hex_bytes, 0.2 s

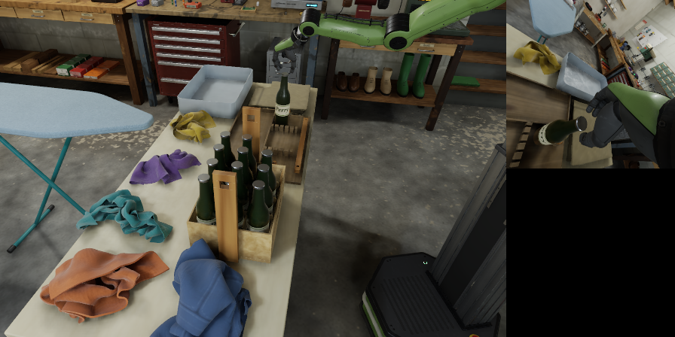R 130 510 1292, 15 97 19, -78 0 62, 42, tips 15 19 124, 24 75 126, 6 75 126, -10 40 66. Base. Camera 773, 0 61 79, 100 -1 0

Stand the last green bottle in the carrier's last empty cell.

81B80883E7FC8077E28FA800800800800800800800800800800800800800800800
